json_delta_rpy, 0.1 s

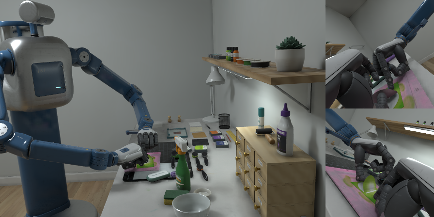R 672 201 780, -9 62 -78, 16 78 60, 0, tips 30 63 114, 24 71 178, 8 62 105, -14 57 94, -32 55 85. L 654 244 802, 49 -42 -76, -59 48 -65, 20, tips 24 -38 155, 24 -96 157, 9 -62 105, -14 -57 94, -30 -56 85. Camera 1808 -703 1367, -71 68 -20, 70 71 -6

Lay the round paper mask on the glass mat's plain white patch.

{"right": {"position": {"x": 0.1, "y": -0.1, "z": 0.0}}, "left": {"position": {"x": -0.7, "y": -0.2, "z": -0.2}, "rotation": {"roll": 0.5, "pitch": 0.6, "yaw": -0.2}, "grip": 0.11, "index": {"index_x": 0.7, "index_y": 1.9, "index_z": 0.1}}}
